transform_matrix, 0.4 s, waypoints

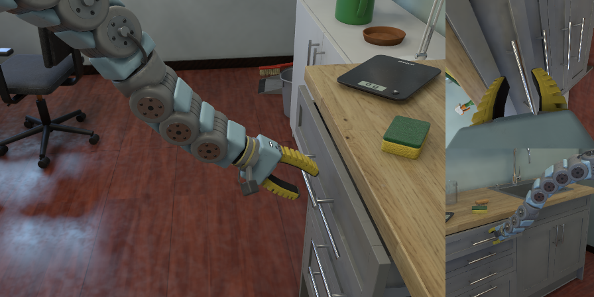R 462 -554 50, 2 -84 -54, -2 54 -84, 47. Base. Camera -261 -378 601, 84 -1 -54, -3 -100 -3
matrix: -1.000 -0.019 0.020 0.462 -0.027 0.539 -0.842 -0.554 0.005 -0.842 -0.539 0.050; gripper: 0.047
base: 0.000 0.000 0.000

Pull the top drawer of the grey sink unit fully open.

matrix: -1.000 -0.003 0.031 0.464 -0.028 0.496 -0.868 -0.576 -0.013 -0.868 -0.496 0.028; gripper: 0.003
